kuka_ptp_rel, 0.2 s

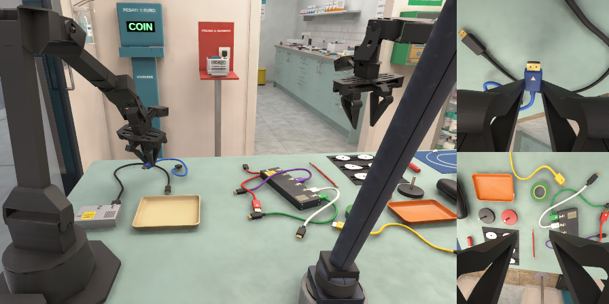R joints 54 11 77 -6 94 41, 315 -150 223, 6 -8 -99, -21 97 -9, 43. L joints 9 7 116 9 41 -27, 455 384 56, 25 -15 -96, 51 86 0, 19. Camera -354 178 426, 92 -2 -38, -2 -100 1

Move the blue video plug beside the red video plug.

R: PTP_REL {A1 2.66, A2 -0.51, A3 3.00, A4 -1.04, A5 -4.24, A6 -7.26}
R: GRIP(33.4)
L: PTP_REL {A1 2.93, A2 -7.07, A3 0.34, A4 -2.73, A5 4.39, A6 1.52}
L: GRIP(14.7)
